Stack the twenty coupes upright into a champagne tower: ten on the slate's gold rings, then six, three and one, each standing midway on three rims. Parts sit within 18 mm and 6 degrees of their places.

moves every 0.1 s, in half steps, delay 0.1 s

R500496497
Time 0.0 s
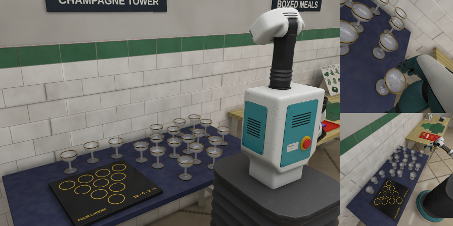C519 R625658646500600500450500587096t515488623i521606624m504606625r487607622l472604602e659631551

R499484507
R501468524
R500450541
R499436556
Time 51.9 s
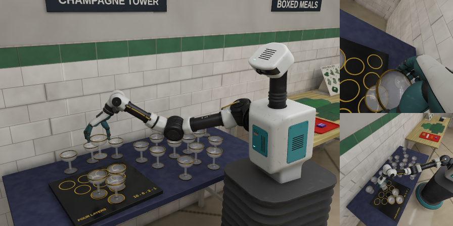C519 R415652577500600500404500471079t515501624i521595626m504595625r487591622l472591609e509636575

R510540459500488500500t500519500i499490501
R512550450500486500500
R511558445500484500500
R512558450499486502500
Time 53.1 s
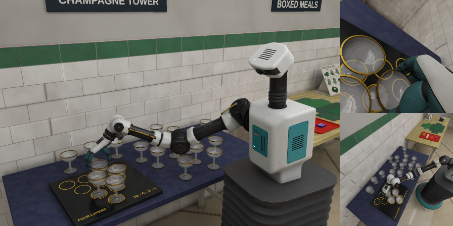C519 R417677561500600500410500456080t515500624i521595625m504595625r487591622l472591609e515650570

Rt500496500i500505500m500504500r500504500l500504498
Rt500490499i500510499m500511500r500514499l500513494
R503496500t500489499r500511500
Rl500509496
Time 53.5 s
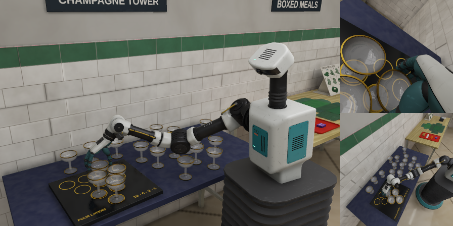C519 R417678561500600500410500456096t515490623i521605624m504605625r487603622l472602604e515650570

Rt500497500r500504500
hold
hold
hold
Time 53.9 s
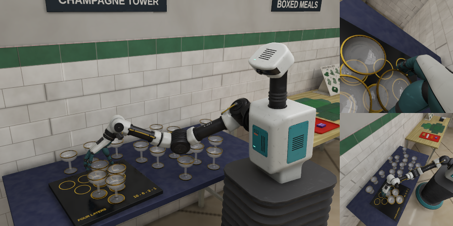C519 R417678561500600500410500456096t515487623i521606624m504607625r487607622l472603603e515650570

hold
R503484500
R504472501
R505458507
R507452513502498501500
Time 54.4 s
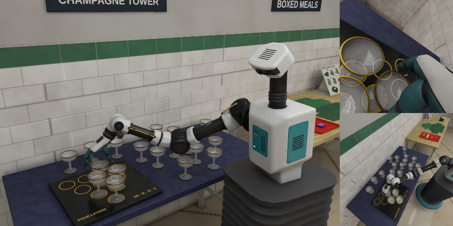C519 R418674561500600500410500456096t515488623i521606624m504607625r487607622l472603603e515649571

R509458528
R508470538500496500500
R506482528
hold
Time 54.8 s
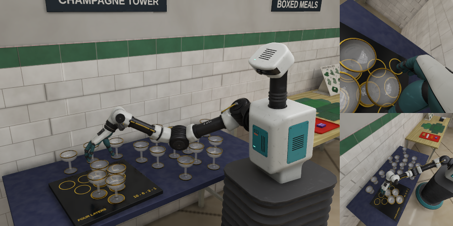C519 R419667568500600500411500455096t515488623i521606624m504607625r487607622l472603603e514645576

hold
hold
hold
hold
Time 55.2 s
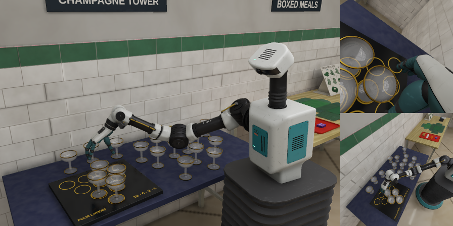C519 R419667568500600500411500454096t515488623i521606624m504607625r487607622l472603603e514645576

B500500495
B500499487
B500498477
B500496468
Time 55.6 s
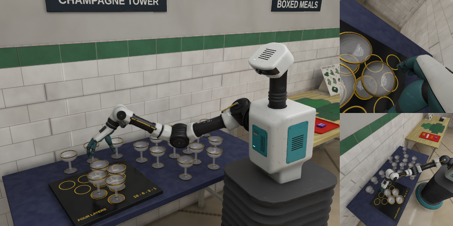C519 R420667573500600500410500457096t515488623i521606624m504607625r487607622l472603603e515645577

B499495460
B499495452
B499495444
R504494498 B500494438
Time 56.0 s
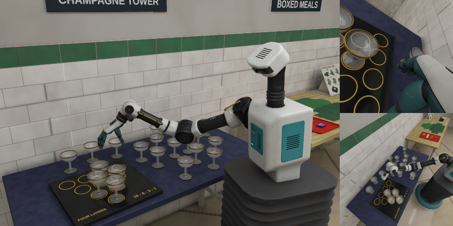C519 R430667604500600500404500471096t515488623i521606624m504607625r487607622l472603603e526645594

B499493432
B499493426
B499492422
B499492419
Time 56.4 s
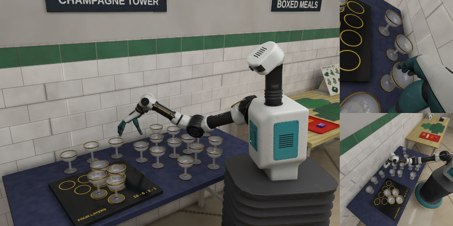C519 R453667644500600500400500492096t515488623i521606624m504607625r487607622l472603603e544645614

B499492419
B499492418
B499492418
B499492422
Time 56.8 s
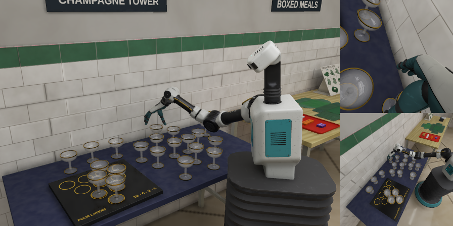C519 R484667677500600500401500514096t515488623i521606624m504607625r487607622l472603603e563645627

B499492424
B499493427
B499494433
B499494438
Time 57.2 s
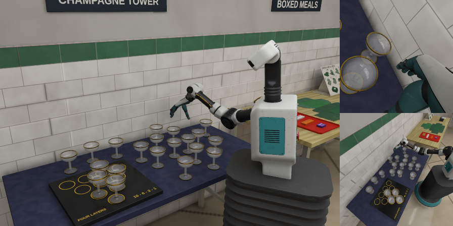C519 R528667707500600500408500538096t515488623i521606624m504607625r487607622l472603603e595645639

B499494445
B499495451
B500496460
B500497469
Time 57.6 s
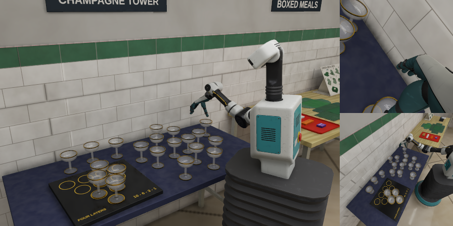C519 R557667719500600500414500551096t515488623i521606624m504607625r487607622l472603603e614645642

B500498478
B500499488
hold
hold
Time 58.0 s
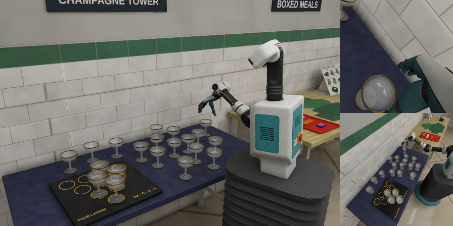C519 R565667722500600500417500555096t515488623i521606624m504607625r487607622l472603603e619645643

hold
hold
hold
R493518492
R486540489500502500500
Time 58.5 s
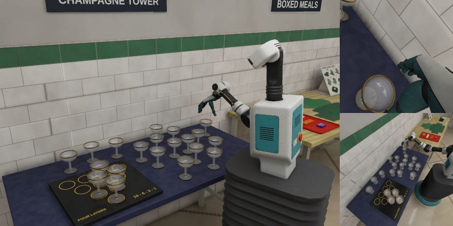C519 R565667722500600500416500555096t515488623i521606624m504607625r487607622l472603603e619646642

R489556488
R493554492500502500500
R499542494
R502526494t500510502i500495501m500494500r501494500l500495503
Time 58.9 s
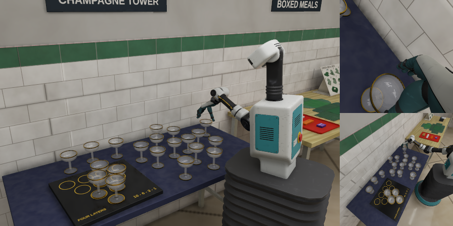C519 R563679720500600500417500556096t515488623i521606624m504607625r487607622l472603603e619651639

R504512495t500514502i500488501m500487500r501488500l500491505
R501504496i500487501r500488500l500495503
Rt500502501i500495500m500495500r500496500l500496502
Rt500503502r500496500l500498501
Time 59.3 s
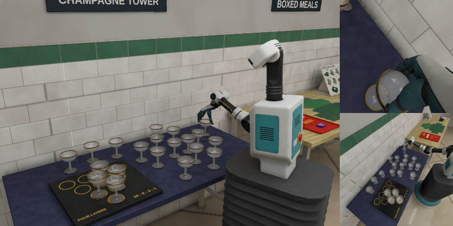C519 R563682720500600500417500556086t515495623i521596625m504597625r488595622l472596607e619652639

Rt501518504i500491502m500495501
R501496498t501533501i499483501m500491500
Rt501536500i499480501m500489500
Ri499480501m501488500r500494500l500499500
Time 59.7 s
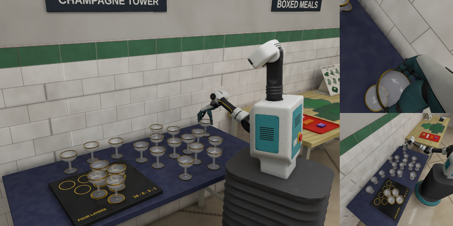C519 R563682720500600500417500556080t515501626i521595626m504596625r488594622l472594608e619652639

Rt500533499i499479501
hold
Ri499479500r501494500
R501496498
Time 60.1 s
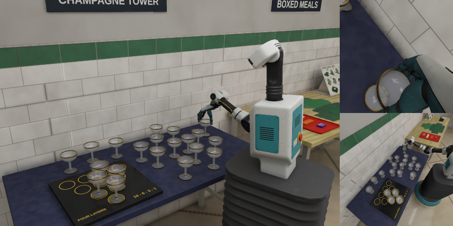C519 R563682720500600500417500556079t516502626i521594626m504596626r487593621l472593608e619652639

hold
hold
hold
R500482497t499533498r500494500
R500468497
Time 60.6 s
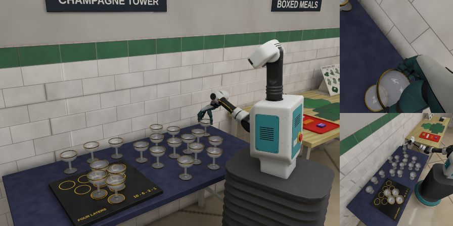C519 R563682721500600500417500556079t516501626i521594626m504596626r488593621l472593608e619651639

R501448498
R500434497500502500500
R493416499500506500500
R487410500500512500500
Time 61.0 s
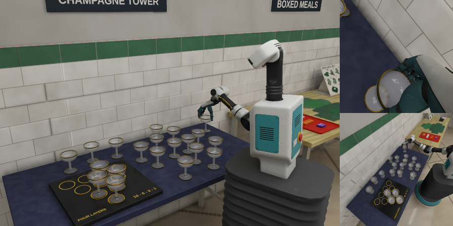C519 R563671721500600500418500557078t515501626i521593626m504595626r487592621l472593608e617647641

R480404502500516500500r501493501
R478406502500518500500
R480416502500518500500
R484430500501516498500t499533499r501495500
